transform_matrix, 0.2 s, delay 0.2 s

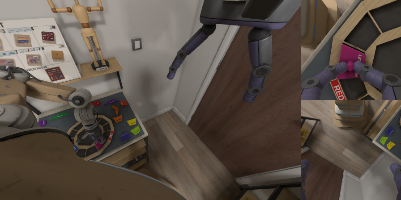R 283 24 530, 0 0 -100, 0 100 0, 126, tips 0 -74 146, 0 74 147. L 144 420 56, -16 -2 -99, -17 99 0, 7, tips 0 11 145, 0 -12 146. Base. Camera 86 43 651, 61 33 -72, 48 -88 0
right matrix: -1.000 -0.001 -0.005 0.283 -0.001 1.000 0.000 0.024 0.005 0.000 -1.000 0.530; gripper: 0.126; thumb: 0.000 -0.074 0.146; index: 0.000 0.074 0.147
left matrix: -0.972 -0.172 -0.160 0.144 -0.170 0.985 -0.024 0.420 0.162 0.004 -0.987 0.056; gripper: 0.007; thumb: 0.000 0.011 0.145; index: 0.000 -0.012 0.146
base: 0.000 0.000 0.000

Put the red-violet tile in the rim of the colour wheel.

right matrix: -1.000 0.000 -0.003 0.283 0.000 1.000 0.001 0.024 0.003 0.001 -1.000 0.530
left matrix: -0.971 -0.164 -0.172 0.143 -0.161 0.987 -0.030 0.421 0.175 -0.001 -0.985 0.054; gripper: 0.000; thumb: 0.000 0.001 0.141; index: 0.000 0.003 0.139
